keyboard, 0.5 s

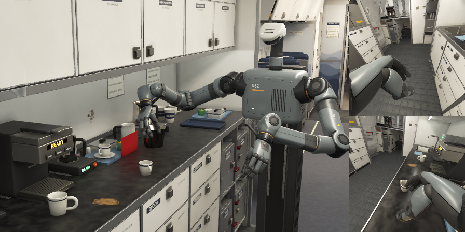R -92 511 1966, 41 89 -20, -47 1 -88, 71, tips 16 3 123, 28 90 125, 6 91 125, -13 40 67. L 266 552 1548, -50 87 -3, -6 0 100, 27, tips 17 -25 123, 25 -68 125, 6 -69 125, -13 -40 67. Base. Camera 664, 0 21 98, 100 0 0

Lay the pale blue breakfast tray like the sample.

R> a1 w2 L> a1 w1 B 18 0 2.6
